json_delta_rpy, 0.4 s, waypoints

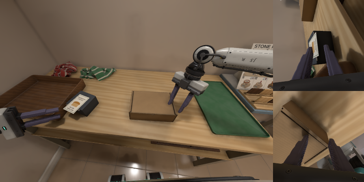R 411 -219 95, -20 18 -96, -85 -52 8, 54. L 405 383 86, 46 -83 -31, -34 16 -93, 30. Base. Head -3 46. Camera 150 -4 490, 69 -4 -72, -5 -100 0

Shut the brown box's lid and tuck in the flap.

{"right": {"position": {"x": -0.9, "y": -0.9, "z": 2.0}, "rotation": {"roll": -0.4, "pitch": 0.6, "yaw": 0.0}}, "left": {"position": {"x": 3.7, "y": -6.2, "z": -1.7}, "rotation": {"roll": 0.2, "pitch": -0.1, "yaw": -0.1}}}
